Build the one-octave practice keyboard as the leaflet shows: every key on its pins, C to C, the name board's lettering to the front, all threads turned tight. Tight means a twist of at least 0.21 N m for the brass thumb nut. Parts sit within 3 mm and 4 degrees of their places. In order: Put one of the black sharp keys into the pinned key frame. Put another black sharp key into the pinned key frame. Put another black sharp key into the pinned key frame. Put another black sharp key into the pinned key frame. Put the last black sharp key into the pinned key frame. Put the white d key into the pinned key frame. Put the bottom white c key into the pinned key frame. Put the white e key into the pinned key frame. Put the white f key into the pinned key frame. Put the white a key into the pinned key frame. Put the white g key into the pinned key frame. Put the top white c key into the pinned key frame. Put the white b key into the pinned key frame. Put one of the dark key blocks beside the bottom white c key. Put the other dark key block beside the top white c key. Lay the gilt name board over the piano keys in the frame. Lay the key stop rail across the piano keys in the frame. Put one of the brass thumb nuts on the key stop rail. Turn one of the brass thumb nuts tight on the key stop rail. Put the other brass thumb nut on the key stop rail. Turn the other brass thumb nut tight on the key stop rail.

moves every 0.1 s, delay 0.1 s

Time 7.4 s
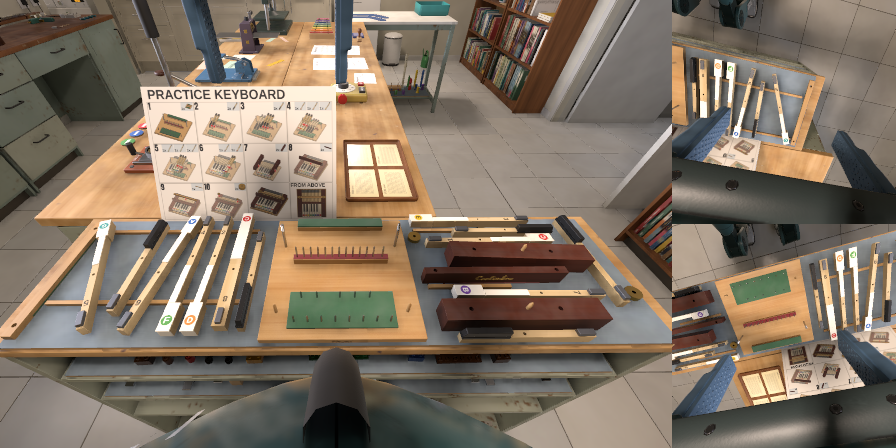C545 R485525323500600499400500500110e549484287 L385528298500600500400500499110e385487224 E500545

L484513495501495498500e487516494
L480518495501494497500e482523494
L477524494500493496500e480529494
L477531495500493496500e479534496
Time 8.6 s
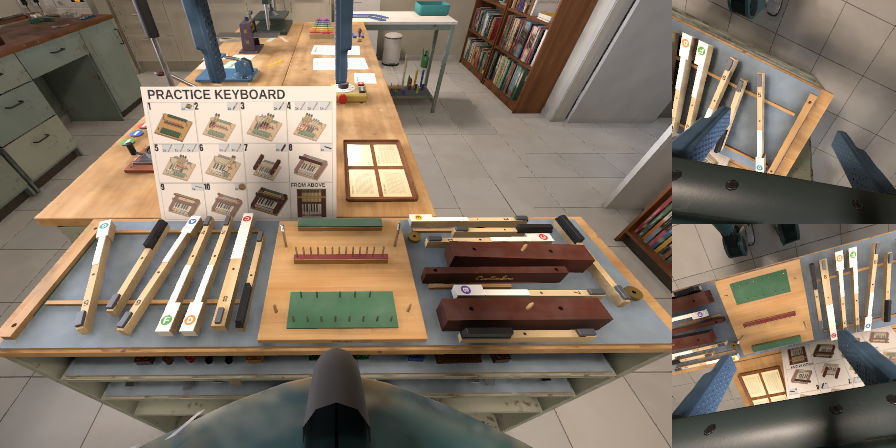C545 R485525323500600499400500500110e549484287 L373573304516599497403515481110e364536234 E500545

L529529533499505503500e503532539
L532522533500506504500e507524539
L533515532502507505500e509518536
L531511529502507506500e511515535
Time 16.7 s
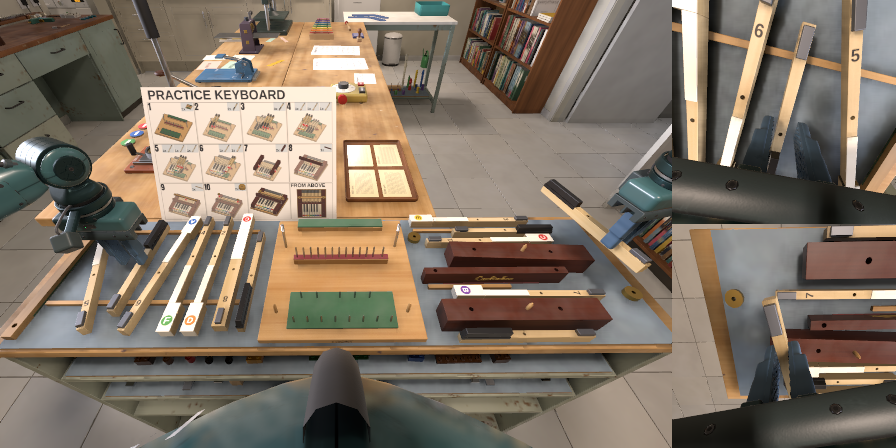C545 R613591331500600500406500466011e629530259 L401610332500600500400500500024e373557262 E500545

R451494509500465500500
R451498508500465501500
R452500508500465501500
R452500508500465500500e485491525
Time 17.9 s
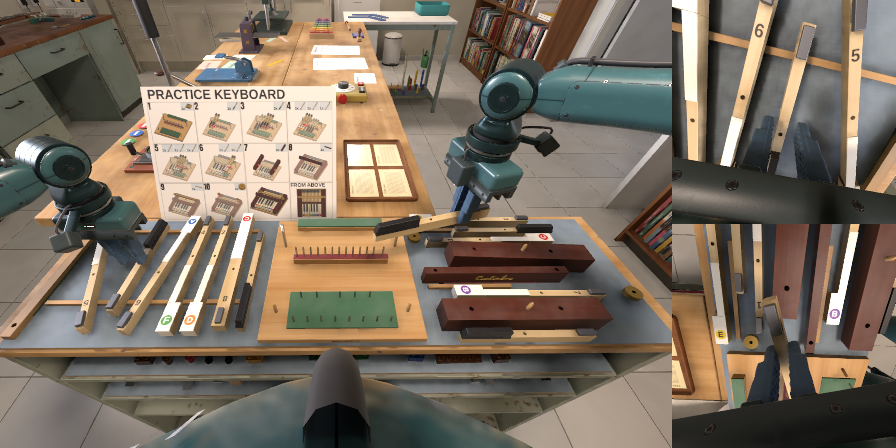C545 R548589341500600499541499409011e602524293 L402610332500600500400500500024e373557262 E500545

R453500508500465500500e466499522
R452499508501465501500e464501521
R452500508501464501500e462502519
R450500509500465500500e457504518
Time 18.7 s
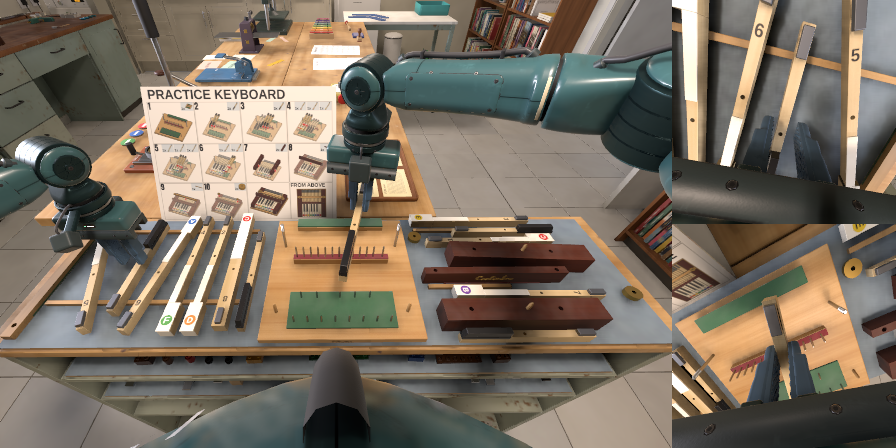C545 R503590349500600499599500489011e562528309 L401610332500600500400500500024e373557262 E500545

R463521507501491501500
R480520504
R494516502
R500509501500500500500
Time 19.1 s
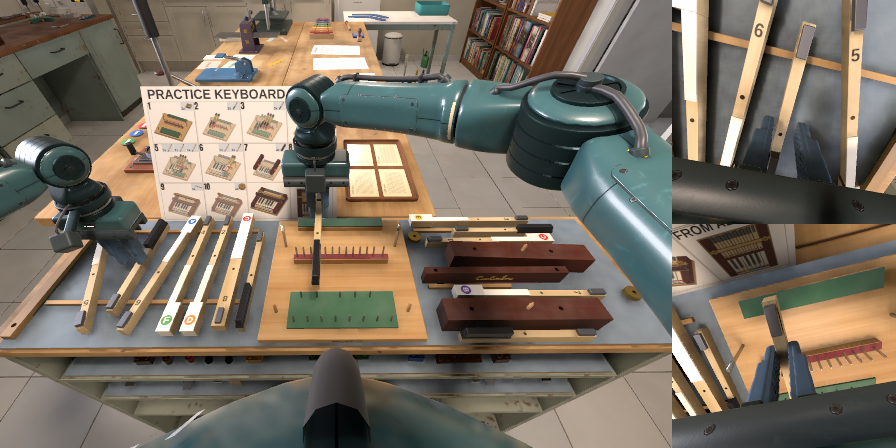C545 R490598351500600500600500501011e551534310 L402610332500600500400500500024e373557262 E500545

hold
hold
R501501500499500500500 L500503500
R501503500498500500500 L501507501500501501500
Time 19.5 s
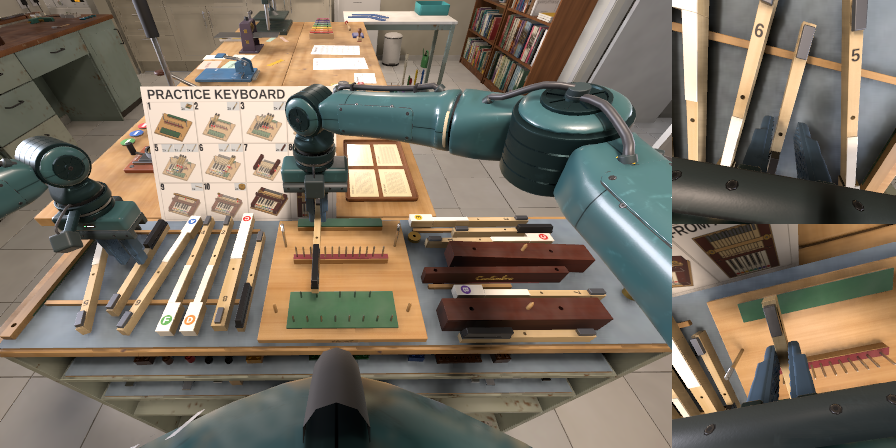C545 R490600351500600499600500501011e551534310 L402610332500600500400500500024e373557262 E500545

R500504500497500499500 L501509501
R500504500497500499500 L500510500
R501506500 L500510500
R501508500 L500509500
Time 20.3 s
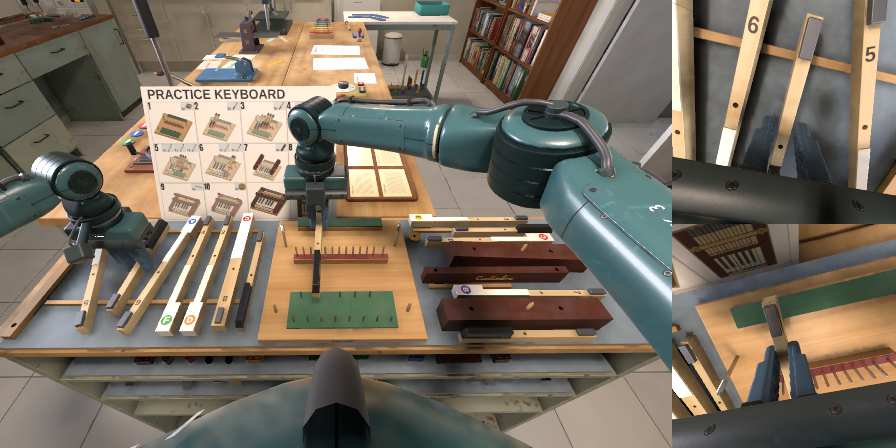C545 R490606352501600495600499501011e549539310 L402616332499600500400499501018e373559263 E500545

R500508500
R500506500
hold
hold
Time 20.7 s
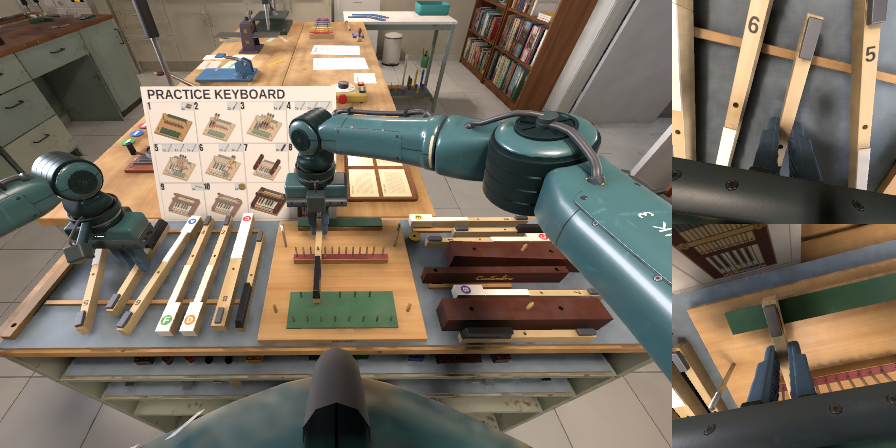C545 R490610352501600495600499501011e548541310 L402616332499600500400499500011e373559263 E500545

R500501500500500500510 L500494500
L501486500
L504474500500504500500
L509465501500510500500
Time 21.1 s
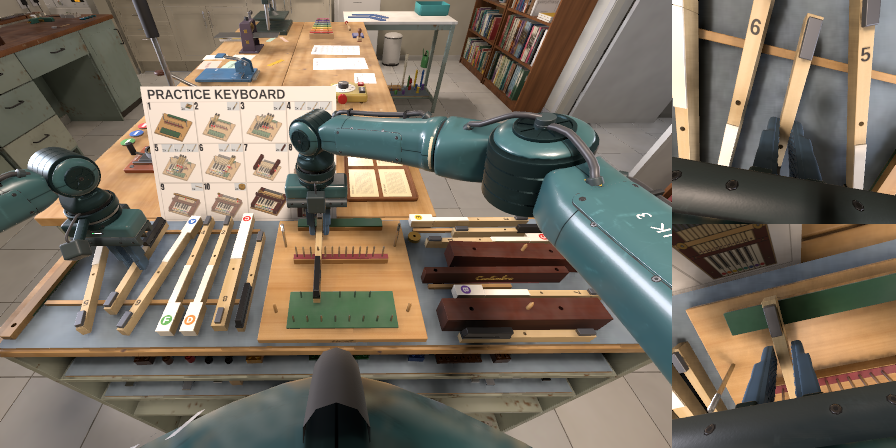C545 R490610352501600495600499501021e548541310 L402612332499600500400499501011e373557263 E500545

R500497499e501495500 L517464502500520500500
R500493500e501493501 L524469502499529500500
R501488501e501492500 L527477502500534500500
R502486499 L527485503500535499500
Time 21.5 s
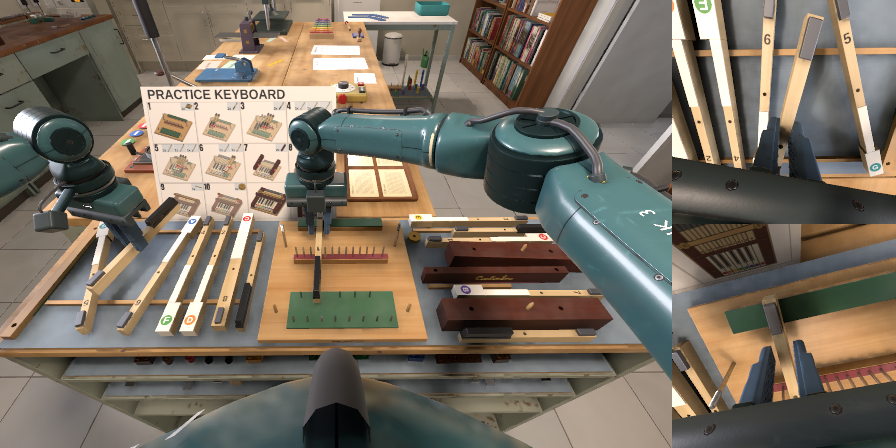C545 R490608352501600495600499501021e549539310 L410598333499600500407499536011e375555269 E500545

R509487495500501500500 L527491503500534500500
R519490491500502500530 L527493503500534500500
R533493486500507500500 L527495503500534500500
R544496480500513500500e551488496 L528497502500535500500
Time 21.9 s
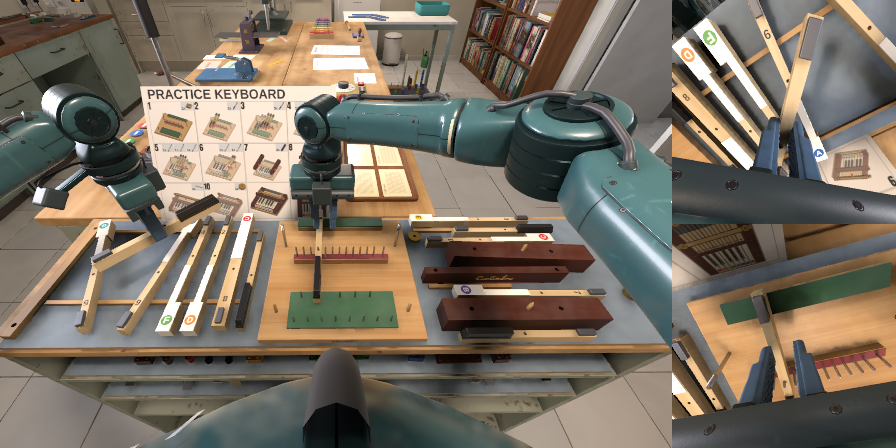C545 R496603349501600496600499499027e560534310 L422593334499600500438500578011e380556276 E500545

R551498477500520499500e557487490 L529498502500535500500
R553499475500527499500e555488486 L528499503500534500500
R555500475500531499500 L528500503500534500500
R555500475500532499500 L528500503500534500500
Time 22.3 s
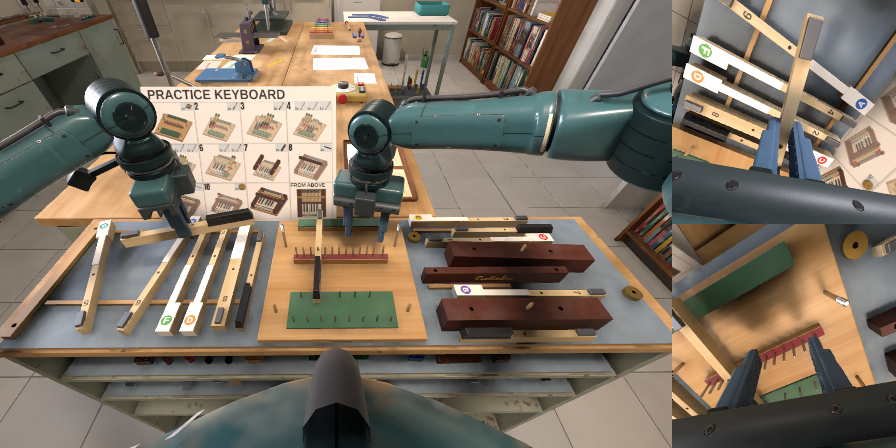C545 R518602339500600497594499465051e585530304 L435593335499600500486500599011e386556283 E500545

R555500475500532499500 L528499503500535500500e512491515
R555501475500533499500 L528499503500535499500e512487515
R555500475500533499500 L528499503500534499500e515493515
R555500475500532499500 L528500503500534500500e516498514
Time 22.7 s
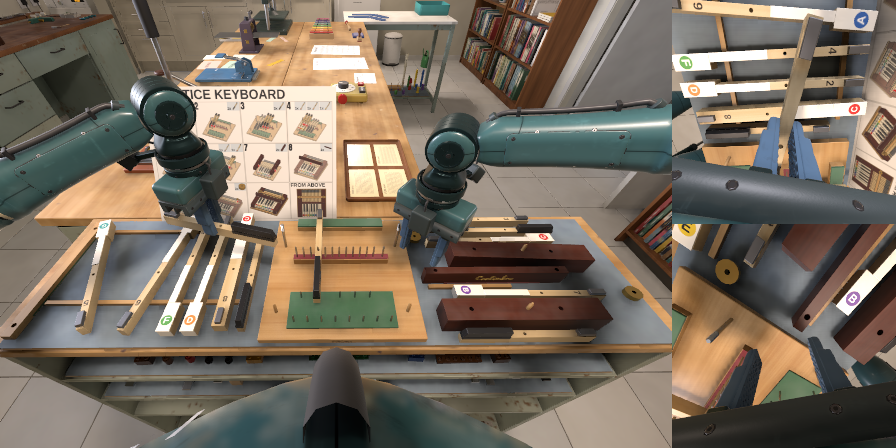C545 R543602328500600498566499425051e607528290 L447593337499600500539500592011e392553290 E500545

R555501475500532500500 L528500503500535500500
R555501475500532500500 L528500502500535500500
R554502476500529499500e532507449 L528501502501534500500
R552503477500524499500e527509448 L529501503501534499500
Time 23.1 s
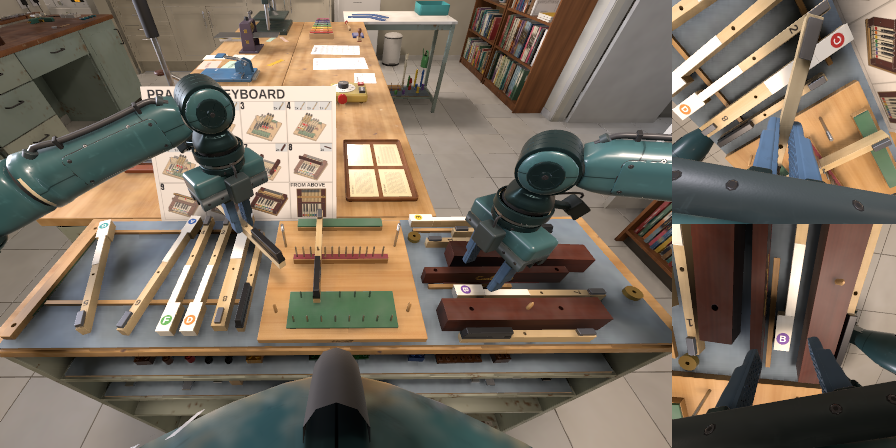C545 R567602317499600499523499403051e625531267 L460593338499600500580501559011e401553296 E500545

R546506479500517500500 L532502504500534499500
R538509482499510500500 L535505504500533500500
R525511489499504499500 L536509504500526500500
R512510495 L534512503500518500500
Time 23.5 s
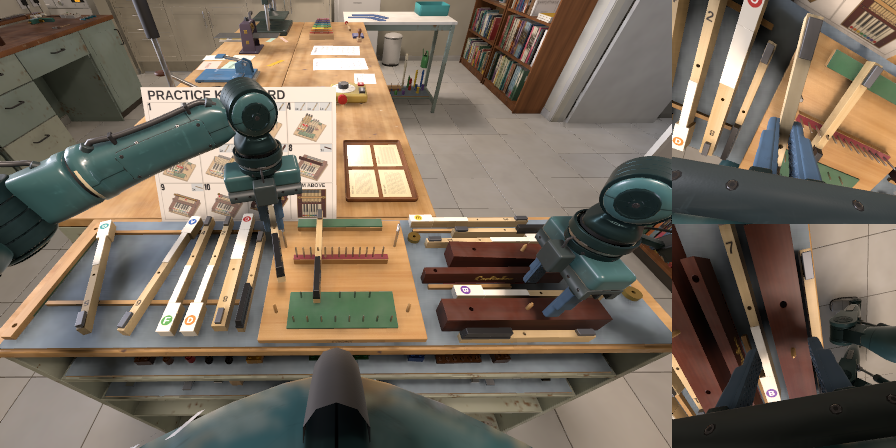C545 R585605309499600499501499400051e632536251 L474595340499600500599501513011e412553302 E500545

R504506498 L522514502501509500500
L509512501
L502507500500500499500
hold
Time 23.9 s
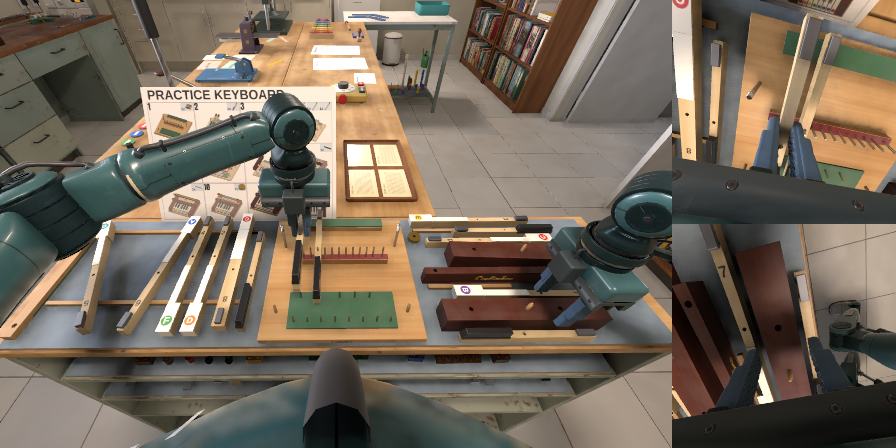C545 R587607308500600499501499400051e632537250 L482600340499600501600501501011e417555304 E500545

L500500500500500500500
hold
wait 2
R500500501
hold
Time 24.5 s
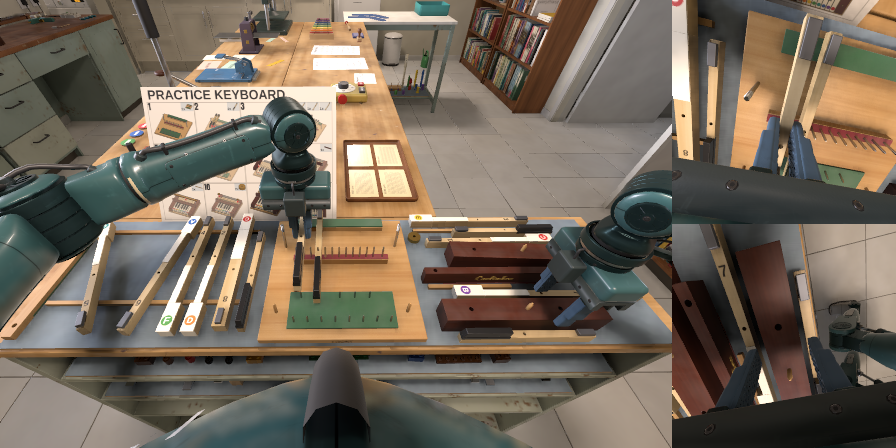C545 R587607308500600499501499400051e632537250 L482601340500600500600500501011e417555304 E500545

hold
hold
R500502500 L501502500500501500500
R499505500 L501505499
R499508500 L501507499
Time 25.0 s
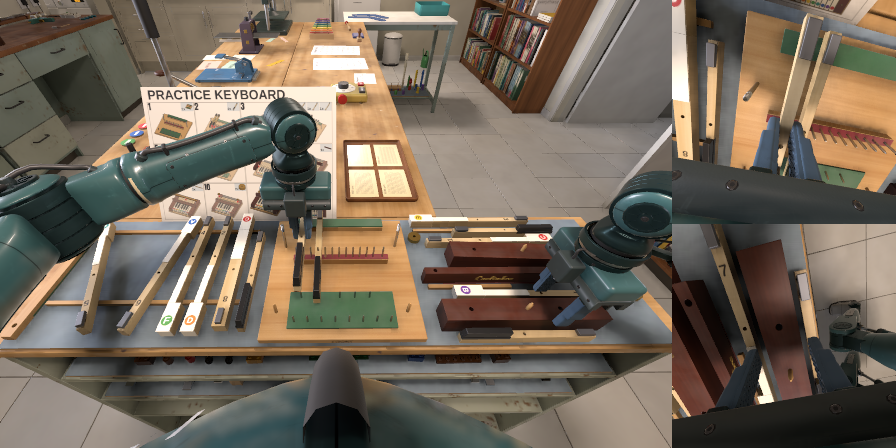C545 R587608308500600499501499400051e632537251 L483602340500600500600500500011e418556304 E500545

R500511500 L500509500
R501512500 L500511500
R500511500 L500511500
R500506500 L500511500
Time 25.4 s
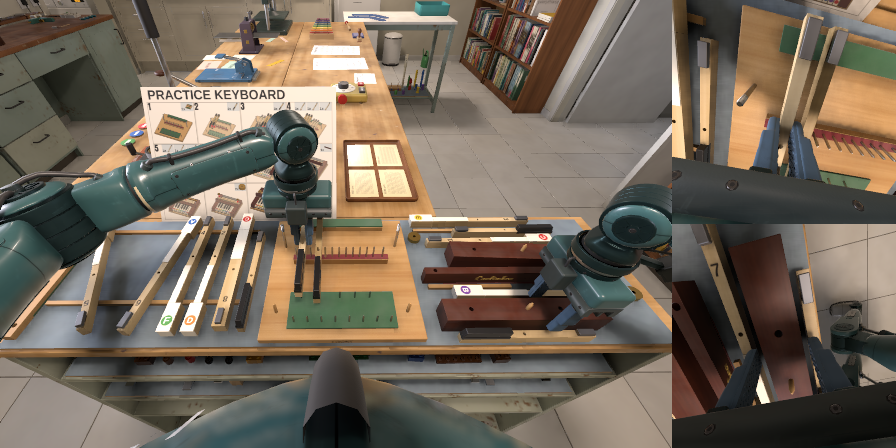C545 R587613308500600499501499400051e631538252 L483606340500600500600500500011e418558303 E500545

R500502500500500500460 L500511500
R500500500500500500460 L500508500
R500500500500500500460 L500506500
R500500500500500500460
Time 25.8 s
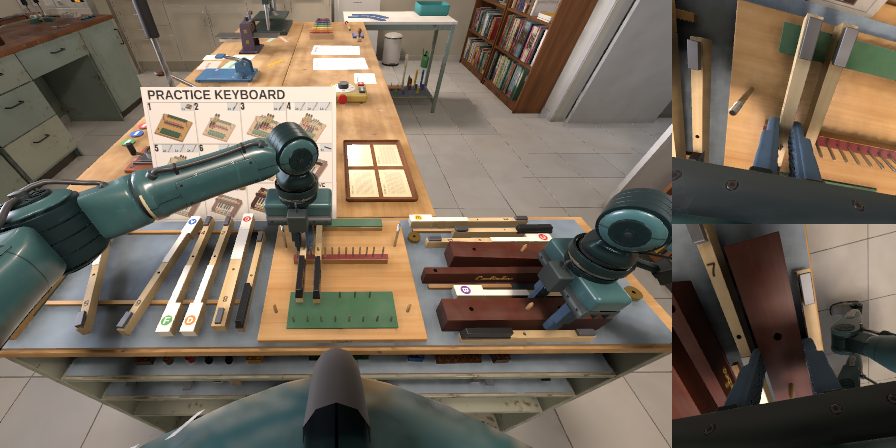C545 R587614308500600499501499400040e631538252 L483610340500600500600500500011e418560303 E500545

hold
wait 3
R500497500
R500493500
R499487500
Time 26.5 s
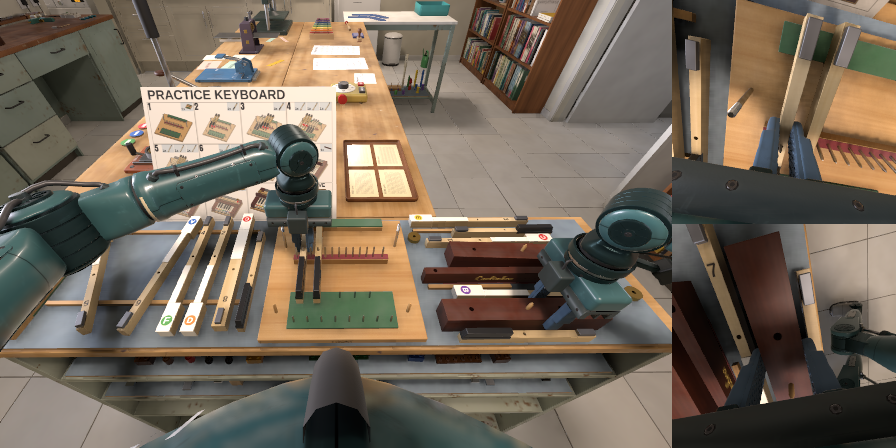C545 R587613308500600499501499400040e631538251 L483610340500600500600500500011e418560302 E500545

R499482500
R500477500
R502475500
R511479500
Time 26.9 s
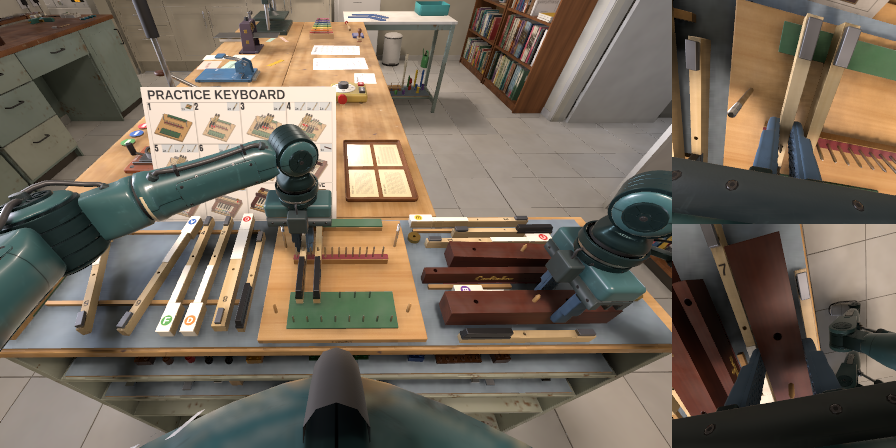C545 R587605308500600499501499400040e632537249 L483610340500600500600500500011e418560302 E500545

R522485500
R533490500
R540494501
R534497501
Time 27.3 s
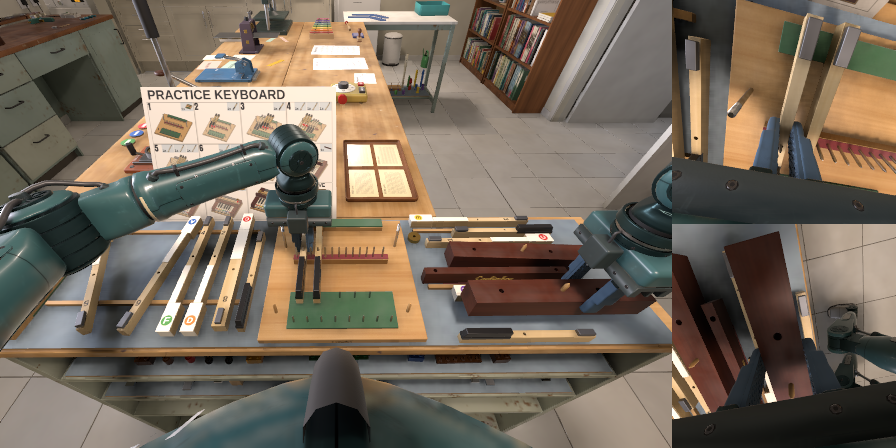C545 R599599308500600499501499400040e633539241 L483610340500600500600500500011e418560302 E500545

R524499500
R520499500501500499500
R523501500
R531505500
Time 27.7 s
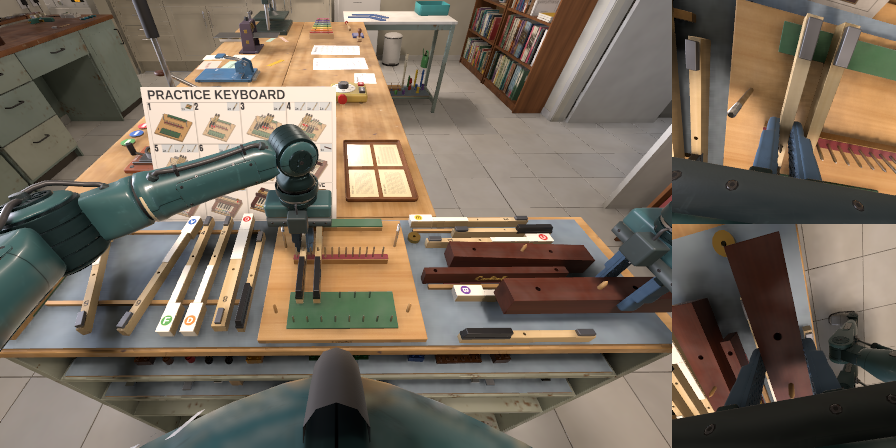C545 R610599308500600499501499400040e634540237 L483610340500600500600500500011e418560302 E500545

R539511500
R535520500
R525526500
R513524500
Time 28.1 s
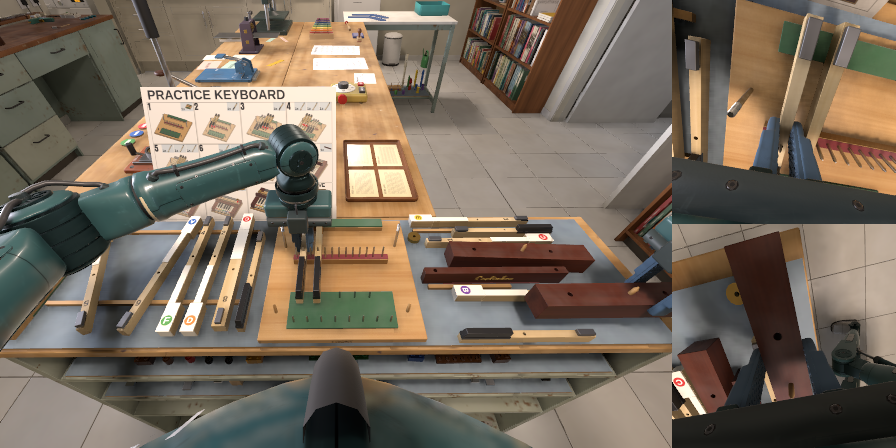C545 R625606308500600499501499400040e634541235 L483610340500600500600500500011e418560303 E500545

R504516500
R500508500
R499504500
R499503500
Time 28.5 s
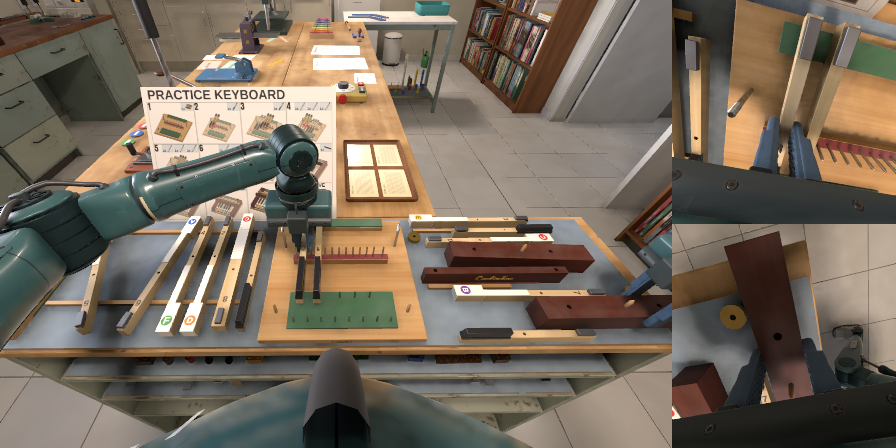C545 R627612308501600499501499400040e634541236 L483610340500600500600500500011e418560302 E500545

R500503500500500501500
hold
hold
hold
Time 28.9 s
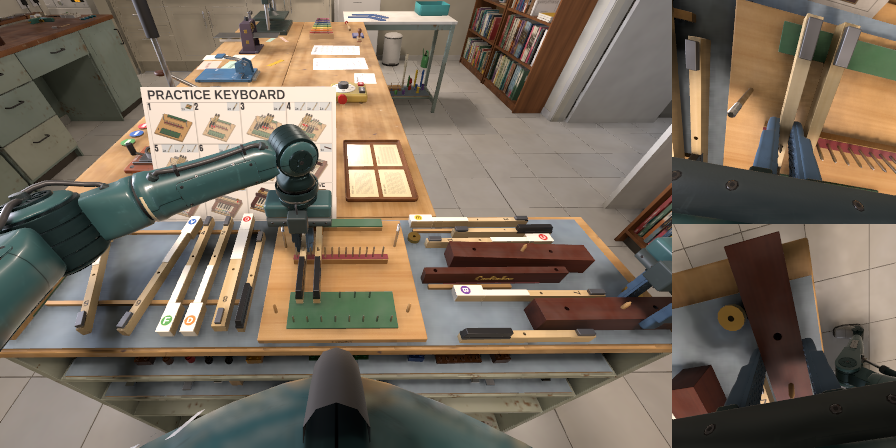C545 R627614308500600499501499400040e634541236 L483610340500600500600500500011e418560302 E500545

R500500500500500500510 L500500500500500500510
hold
hold
hold
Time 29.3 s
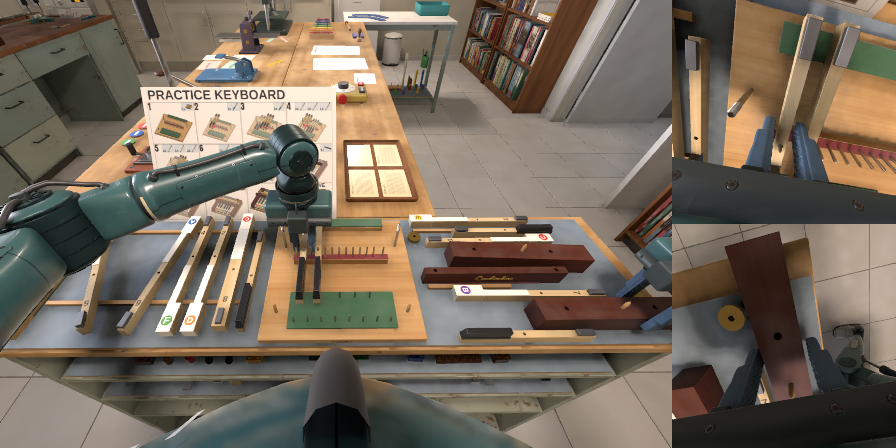C545 R627614308500600499501499400050e634541236 L483610340500600500600500500021e418560303 E500545

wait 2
R500498500 L500497500
R500494500 L500493500
R500488500 L500486500
R500483500 L500479500
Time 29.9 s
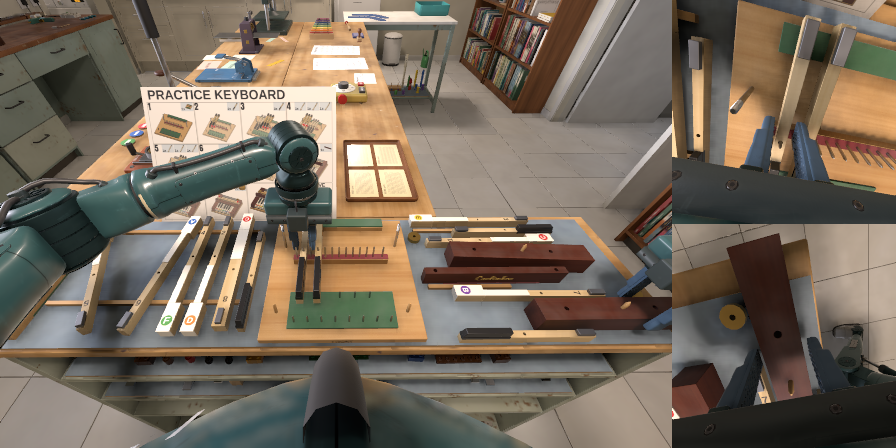C545 R627611308500600499501499400050e634541235 L483607340500600500600500500021e418558303 E500545

R497482499500500500474 L494477498
R491484498 L485480495
R480488496 L477485492
R466493494 L473492491
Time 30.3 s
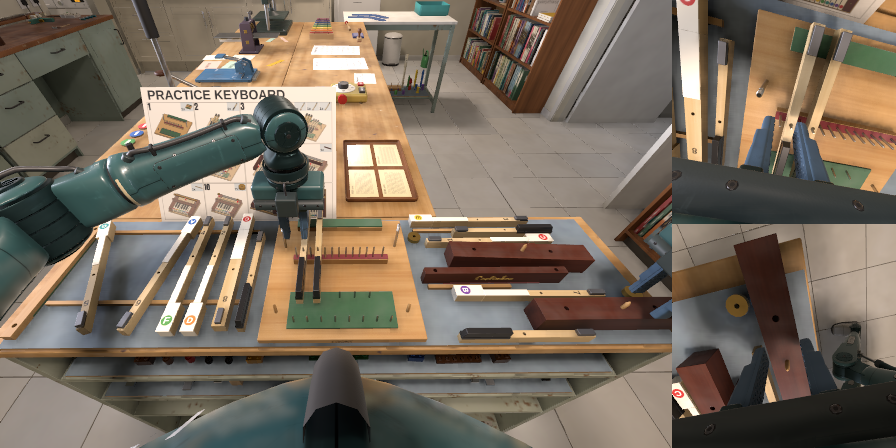C545 R623604307500600500501500400027e634541234 L477598338500600501600500500021e412555302 E500545

R456498492 L476498491
R451500491 L482500493
R449500491 L482503494
R448501490 L475507492500499501500
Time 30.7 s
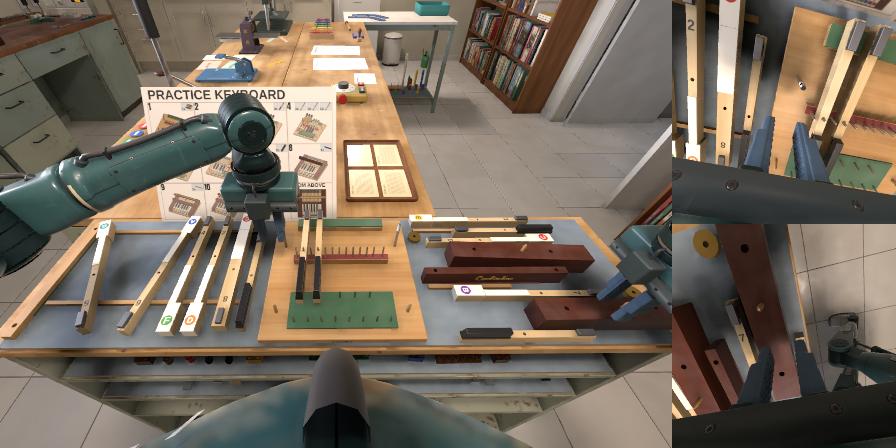C545 R602603303500600500501500400024e634540237 L467598335500600501600500500021e403555297 E500545

R450503490 L473516491
R454506492 L478526492
R466508494 L487528495
R480509496 L495521498
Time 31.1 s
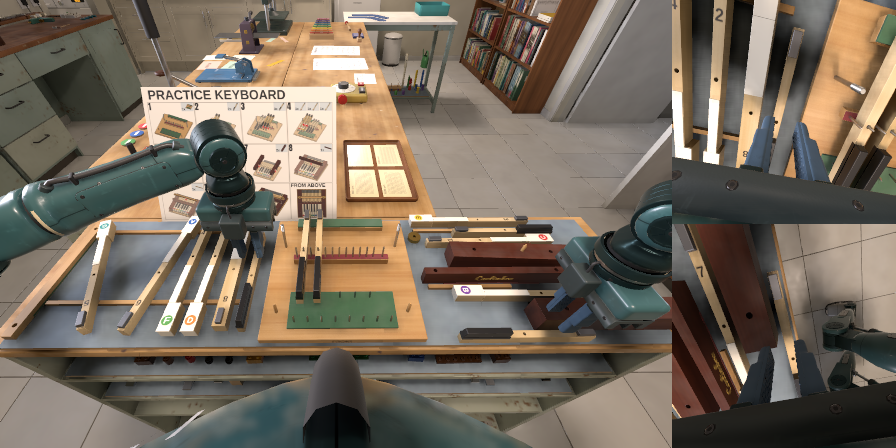C545 R583606300501600500501500400024e633539246 L458608331499600501600501501021e396559291 E500545

R491508498 L499512499
hold
hold
hold
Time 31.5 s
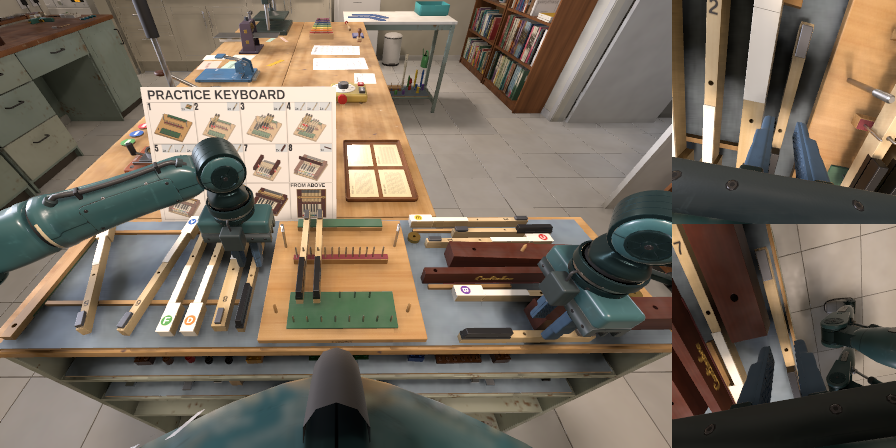C545 R580608299500600500501500400024e632540248 L458611331499600501600501501021e395560290 E500545

hold
R501503500
R501506501500500499500e499497503 Le500500500
R501509501
R500511501
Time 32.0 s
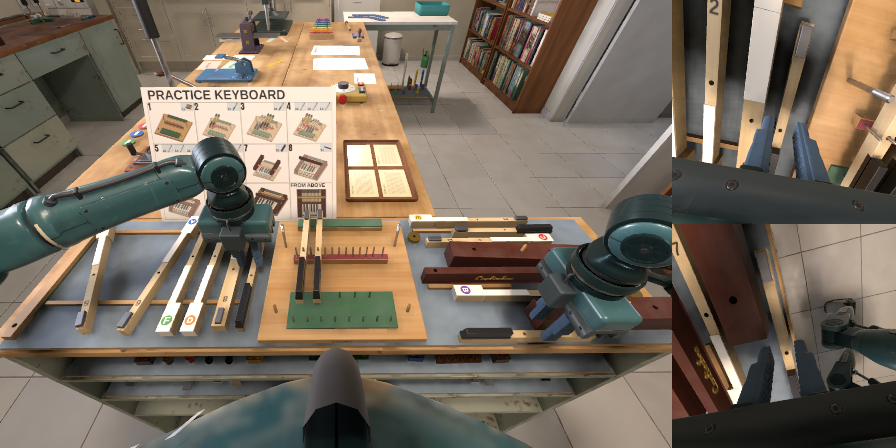C545 R581610300501600500501500400024e632539249 L458611331499600501600501501021e395560290 E500545

R500514499
R500515499
R500514500
R500512500
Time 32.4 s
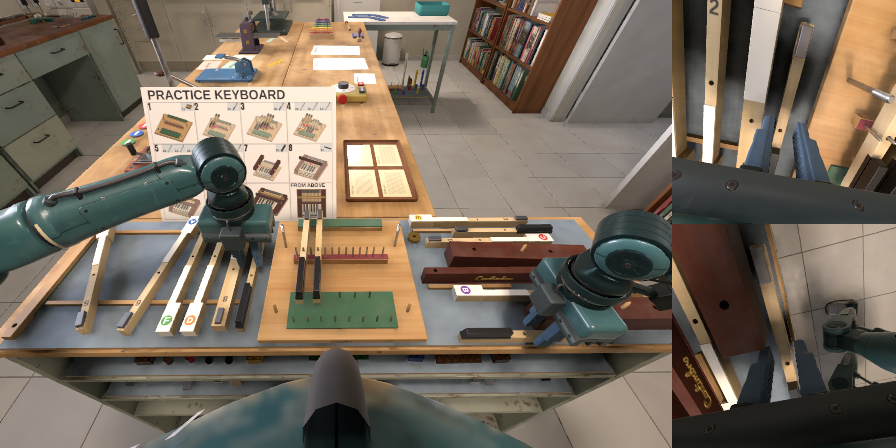C545 R581616299501600499501499400024e632540250 L458611331499600501600501501021e395560290 E500545

R500507500
hold
hold
R500500500500500500476
hold
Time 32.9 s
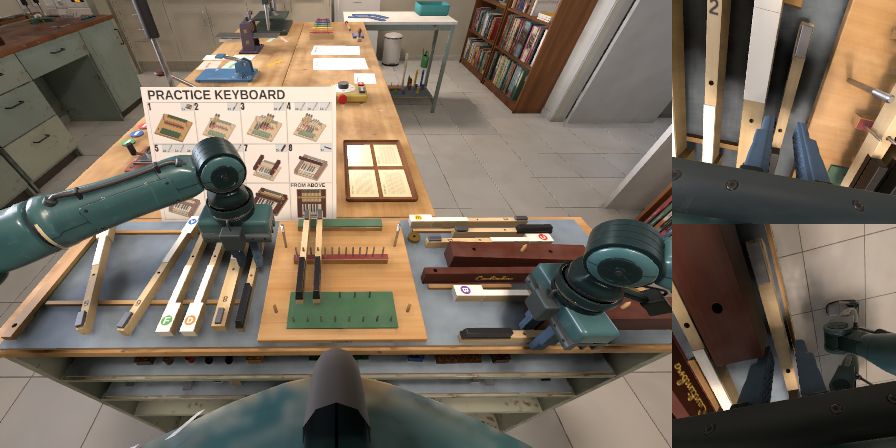C545 R581618299501600500501500400024e632540251 L458611331499600501600501501021e395560290 E500545

hold
hold
hold
hold
